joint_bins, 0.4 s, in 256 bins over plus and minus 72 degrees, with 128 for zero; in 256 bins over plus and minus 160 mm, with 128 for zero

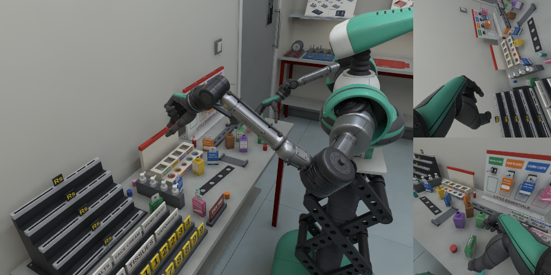R joints 103 104 -124 128 -92 27 -154, 367 -271 943, -4 52 -85, 100 4 -2, 84, tips 15 -3 124, 21 97 125, 4 96 125, -12 97 122, -27 96 107. L joints 65 78 -29 90 99 -71 -74, 536 452 1250, 64 27 -72, -38 92 1, 24, tips 15 -20 124, 15 -74 126, 6 -43 74, -10 -40 66, -22 -39 59. Torso joints 315. Base. Camera 162 1148 1675, 30 -81 -51, -94 -34 -3

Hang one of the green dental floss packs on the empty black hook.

127 124 126 126 125 124 130 203 128 133 128 128 123 128 128 123 128 128 124 128 128 123 130 128 128 128 128 128 128 128 64 128 128 128 128 128 128 128 128 128 128 128 128 128 128 128 128 128 128 128
